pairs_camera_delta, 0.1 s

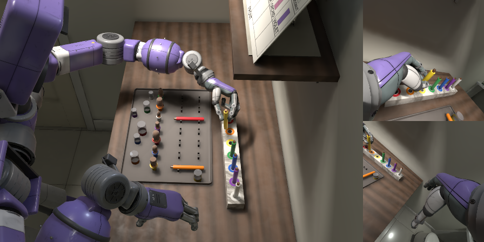R -35 222 849, 1 65 76, 99 -10 8, 96, tips 15 -12 123, 21 106 124, 4 106 125, -13 107 122. L 146 -14 1225, 3 98 -17, -99 4 9, 8, tips 15 -34 124, 24 -57 125, 7 -57 126, -10 -43 55. Base. Camera 1055, -1 -64 -77

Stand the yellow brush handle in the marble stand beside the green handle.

R: position x=+0 y=+0 z=+0 | L: position x=+15 y=+24 z=-10 rotation rx=-4.0 ry=-5.4 rz=-1.2 grip=-8 thumb thumb_x=+1 thumb_y=-15 thumb_z=-5 index index_x=-2 index_y=+8 index_z=-3 middle middle_x=-1 middle_y=+8 middle_z=-4 ring ring_x=+0 ring_y=+0 ring_z=+0
